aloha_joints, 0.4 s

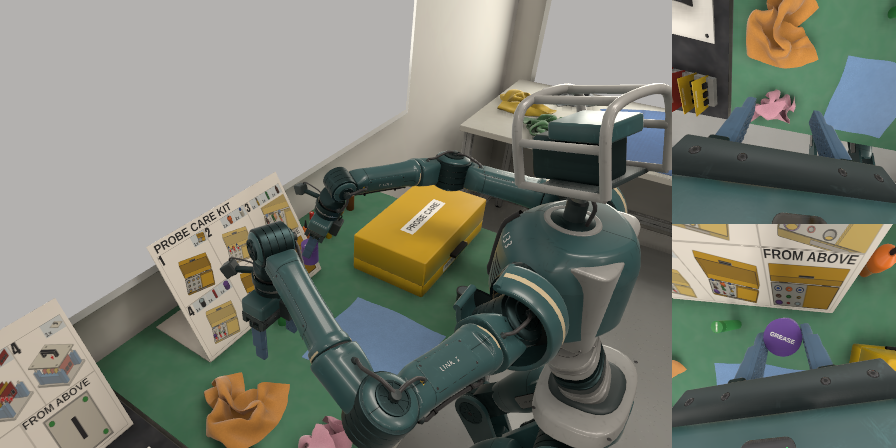R joints 93 -5 -85 59 -106 82 -134, 579 96 959, 35 9 -93, 31 -95 2, 42. L joints 128 80 -106 102 -79 110 -157, 380 441 1048, 1 1 -100, 0 -100 -1, 69. Torso joints 331. Base. Camera -109 932 1753, 49 -67 -56, -81 -59 0
[2.240, 1.389, -1.845, 1.772, -1.385, 1.916, -2.740, 0.63, 1.619, -0.086, -1.477, 1.025, -1.855, 1.428, -2.343, 0.38, 0.331, 0.000, 0.000, 0.000]

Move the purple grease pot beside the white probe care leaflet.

[2.240, 1.389, -1.845, 1.772, -1.384, 1.916, -2.740, 0.63, 1.558, -0.177, -1.516, 0.928, -1.880, 1.347, -2.395, 0.36, 0.331, 0.000, 0.000, 0.000]
